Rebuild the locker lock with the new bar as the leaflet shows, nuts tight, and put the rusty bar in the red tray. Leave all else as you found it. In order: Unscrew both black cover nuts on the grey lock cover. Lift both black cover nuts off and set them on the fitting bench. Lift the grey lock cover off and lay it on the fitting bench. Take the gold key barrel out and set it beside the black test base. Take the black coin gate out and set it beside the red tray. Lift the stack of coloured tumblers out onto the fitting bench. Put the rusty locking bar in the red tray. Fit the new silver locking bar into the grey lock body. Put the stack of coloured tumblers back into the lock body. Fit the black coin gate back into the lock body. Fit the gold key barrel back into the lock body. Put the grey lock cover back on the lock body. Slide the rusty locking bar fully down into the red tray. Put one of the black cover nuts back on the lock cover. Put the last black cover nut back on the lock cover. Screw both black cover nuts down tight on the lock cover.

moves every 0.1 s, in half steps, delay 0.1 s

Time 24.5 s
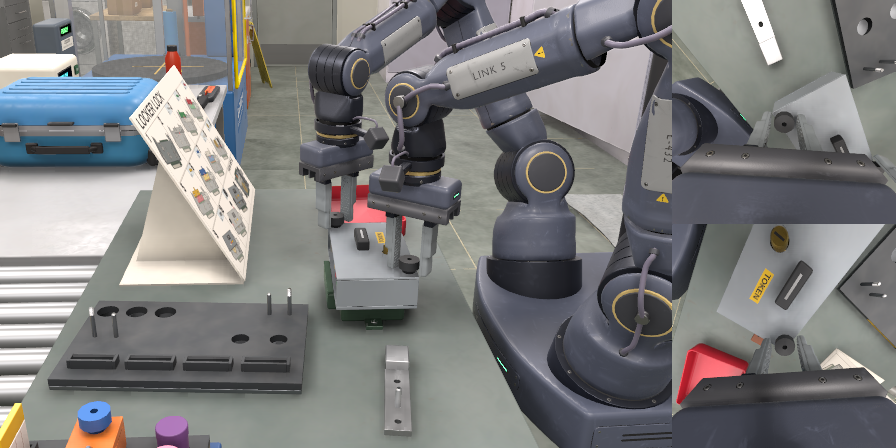C523 R498605494499600500409499458036e547522550 L523605455500600500434500575036e577514409

R503498500499614499500 L501500499500616500500
R503498500499616499500 L503498500499616501500
R503498500500612500500 L503498500499612501500
R501498499500614500500 L501498501500614500500
R501498499500616500500 L503500500500616500500
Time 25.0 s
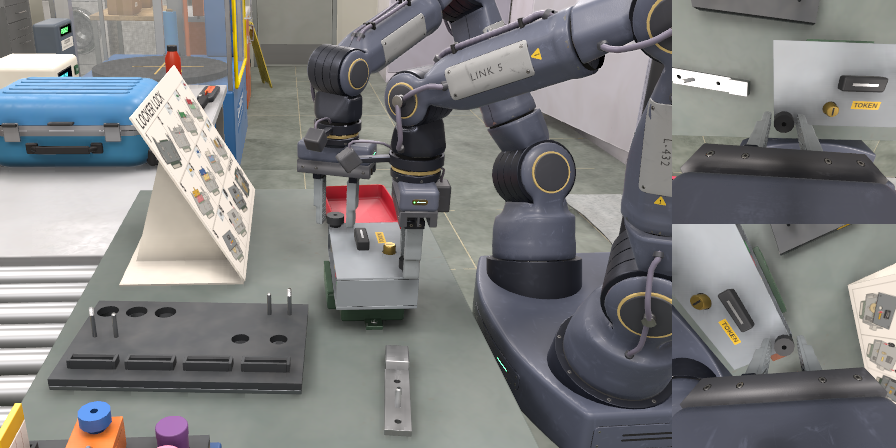C523 R498605494500600500412500547036e550520546 L523605455500600500521500598036e576515407

R501500501500614500500 L503500500500614500500
R501500501500614500500 L503498500500614500500
R503500500499616499500 L500498500500616500500
R501498499500612500500 L500500500500614500500
R503498500500612500500e505498493 L503500500500614500500
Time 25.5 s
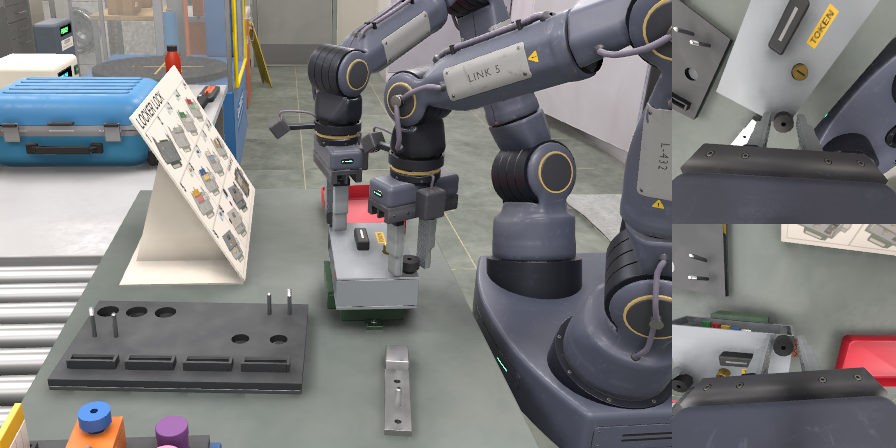C523 R498605494500600500505500600036e552518543 L522605455500600500597500523036e575516405

R503498500500616500500 L503498500501614501500
R501498501500616500500 L503498500500616503500
R501498499499614501500 L501498499499614501500
R503500500499614501500 L501500499500614500500
R501500501500614500500 L501500501500614500500
